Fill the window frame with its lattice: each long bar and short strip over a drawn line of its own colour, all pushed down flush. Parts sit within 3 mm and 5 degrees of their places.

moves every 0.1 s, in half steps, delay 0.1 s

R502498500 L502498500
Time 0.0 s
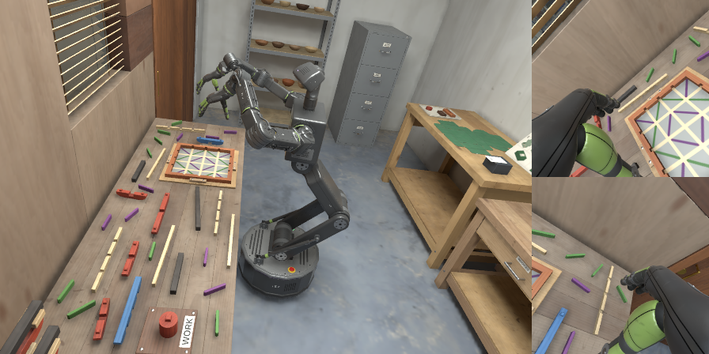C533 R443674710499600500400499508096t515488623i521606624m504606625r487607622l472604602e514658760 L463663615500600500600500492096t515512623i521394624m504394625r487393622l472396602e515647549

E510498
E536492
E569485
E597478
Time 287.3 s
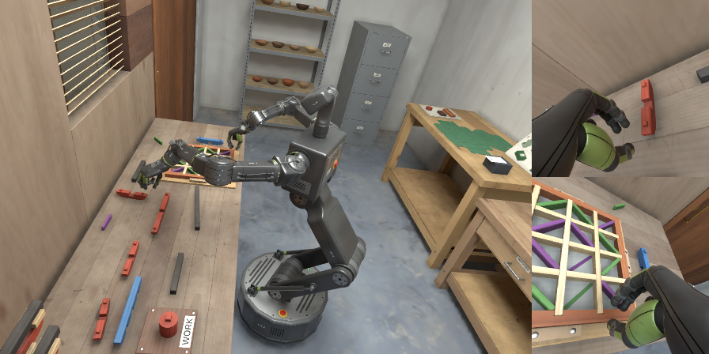C533 R487722655500600500412500547017t515531624i523563626m506563625r490541565l478539559e559673702 L404724542488599497595512529021t515471624i524435626m507436625r490460566l479461560e486664494

L454496387499520507500e533532450
L453496385499520507500
L454496387498520505500
L455498389500520506500
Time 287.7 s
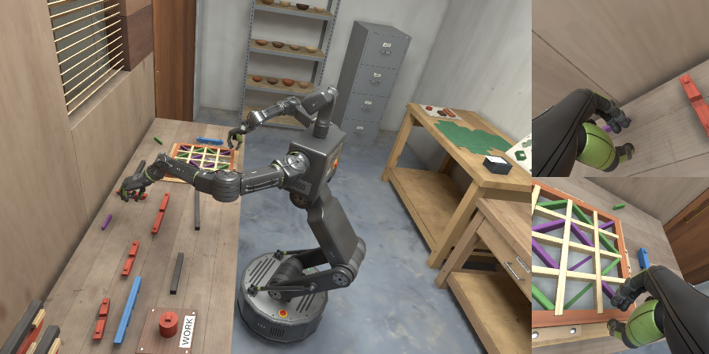C533 R487722655500600500412500547017t515531624i523563626m506563625r490541565l478539559e560673702 L393724517484599498598517515021t515471624i524435626m507436625r490460566l479461560e492670484

L459502398500520506500
L467506414498516505500
L476510436498512505500
L488506466
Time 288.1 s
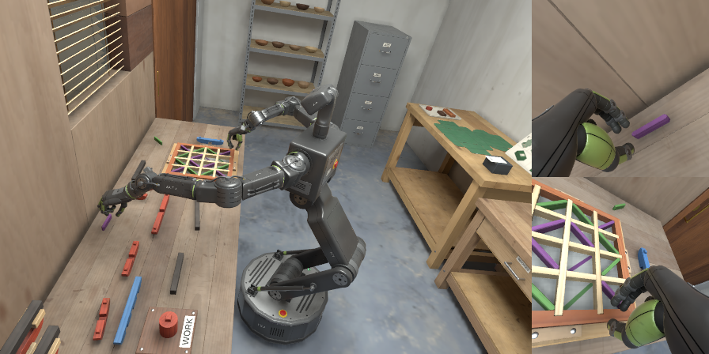C533 R487722655500600500412500547017t515531624i523563626m506563625r490541565l478539559e560673702 L384726495480598500598520501021t515471624i524435626m507435625r490460566l479461560e492672485

L498500490
hold
hold
hold
hold
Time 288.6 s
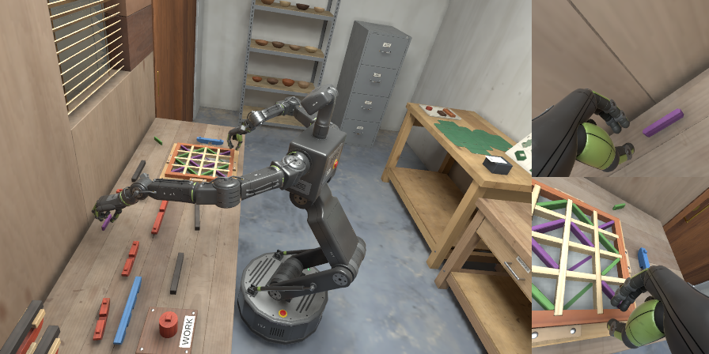C533 R487722655500600500412500547017t515531624i523563626m506563625r490541565l478539559e560673702 L383726493479598500598521500021t515471624i524435626m507435625r490460566l479461560e492673485

L503496503
L505496507
hold
L505496502
hold
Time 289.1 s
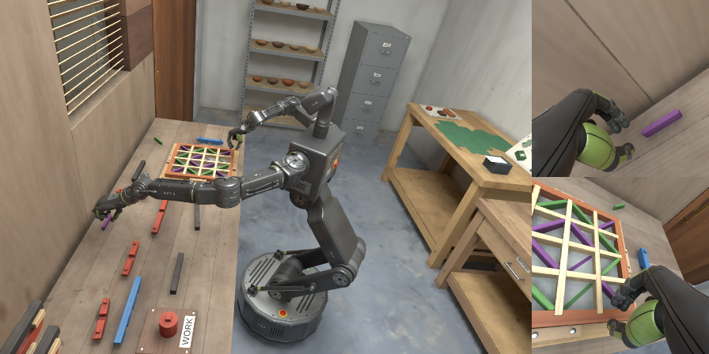C533 R487722655500600500412500547017t515531624i523563626m506563625r490541565l478539559e560673702 L383726494479598500598521500021t515471624i524435626m507435625r490460566l479461560e492673485

hold
L491508521
L479520539e469498536
L474530552e461502546
L474534547e467510546
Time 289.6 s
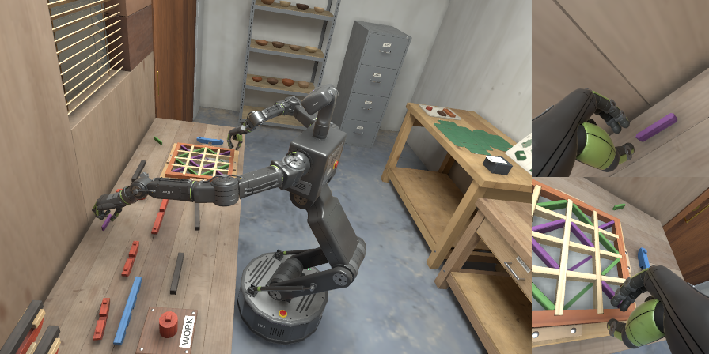C533 R487722655500600500412500547017t515531624i523563626m506563625r490541565l478539559e560673702 L379730500479598500598521500021t515471624i524435626m507435625r490460566l479461560e487673491

L483538537e475516538
L491536521e482514529
L499532509e488514518
L503524503t500495500i500506500m500505500
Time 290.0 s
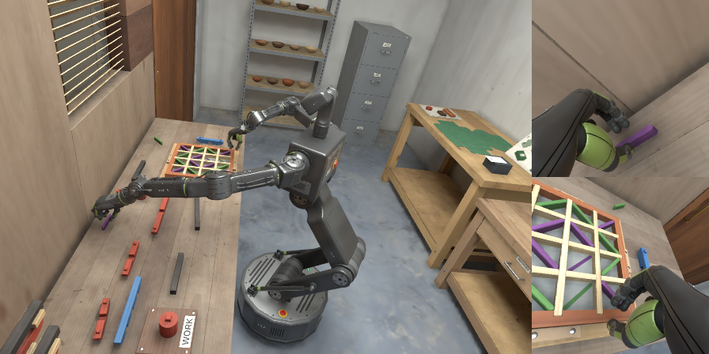C533 R487722655500600500412500547017t515531624i523563626m506563625r490541565l478539559e560673702 L376738506479598500598521500021t515471624i524435626m507435625r490460566l479461560e483676497

L503514501
L503506503t500495500i500506500m500505500
Lt500495500i500506500m500505500
Lt500496500i500506500m500505500
